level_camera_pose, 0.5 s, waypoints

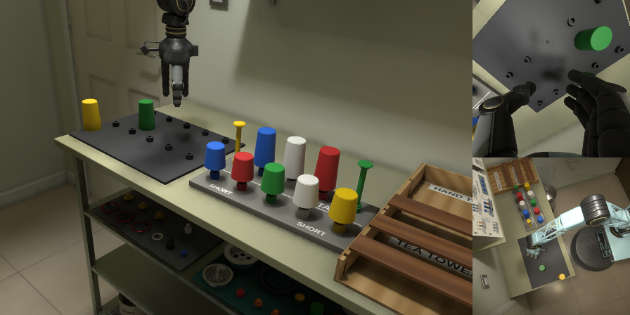R -164 378 1187, -1 100 5, -19 -5 98, 58, tips 0 -42 176, 30 39 178, 0 40 178, -30 39 178. Camera 540, 3 44 90, 100 -6 0
R459594547499600505481495598058t500500500i500500500m500500500r500500500

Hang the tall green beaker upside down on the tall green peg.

R433600568499600505481495598059t500501499
